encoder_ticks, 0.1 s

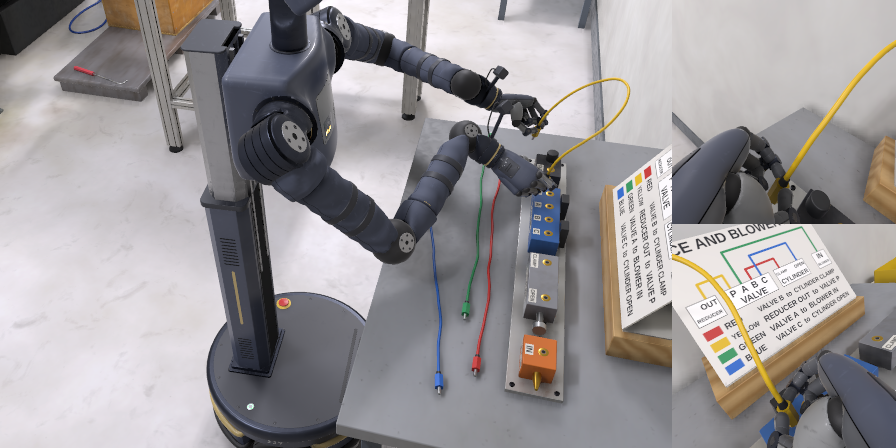R joints 41 -6 -60 86 -28 -90 133, 616 87 96, 71 40 -57, 52 -86 4, 3, tips 18 34 106, 18 58 107, 6 45 62, -10 44 56, -22 42 50. L joints 27 56 -39 117 9 -59 124, 601 270 102, 62 -48 -62, -64 -77 -4, 3, tips 17 -34 106, 18 -59 107, 6 -45 63, -10 -43 55, -22 -42 51. Torso joints 702. Base. Camera 371 -1160 1057, -15 72 -68, 98 19 -1
2510,1985,1365,3031,1725,1028,3558,3,18,34,106,18,58,107,6,45,62,-10,44,56,-22,42,50,2359,2689,1602,3380,2154,1377,3459,3,17,-34,106,18,-59,107,6,-45,63,-10,-43,55,-22,-42,51,702,0,0,2048

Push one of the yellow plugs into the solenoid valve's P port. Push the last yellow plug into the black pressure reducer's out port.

2559,1981,1333,2970,1761,1054,3613,0,18,42,102,20,50,102,6,45,63,-10,44,56,-22,42,50,2359,2689,1603,3381,2155,1377,3459,0,18,-40,103,19,-52,103,6,-45,63,-11,-43,56,-21,-42,51,702,0,0,2048
